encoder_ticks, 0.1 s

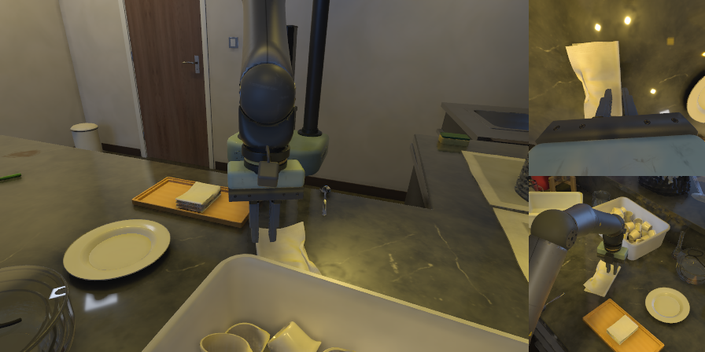R joints -19 43 2 83 -2 55 -4, 602 215 60, 0 0 -100, 45 -89 0, 18. Torso joints 507. Camera 987 349 346, -86 -30 -41, -34 94 2
1828,2534,2075,2988,2026,2669,1998,18,507

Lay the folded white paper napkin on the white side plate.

1827,2535,2075,2989,2025,2667,1998,18,507
